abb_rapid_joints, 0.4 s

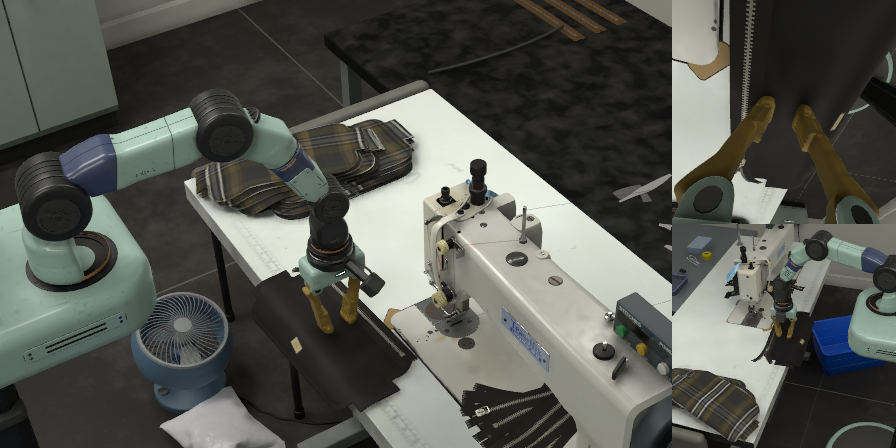R joints 10 71 78 0 31 80, 400 -59 20, 0 0 -100, -100 0 0, 22. Torso joints 761. Camera -122 -1134 1184, 34 69 -64, 87 -49 -6
MoveAbsJ [9.7,71.4,77.7,-0.2,31.0,80.2], vmax, fine, tool0;
g_MoveTo 21.8;
Set_torso [760.8];

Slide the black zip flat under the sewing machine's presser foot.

MoveAbsJ [3.2,67.0,76.9,-0.2,36.3,86.8], vmax, fine, tool0;
g_MoveTo 16.8;
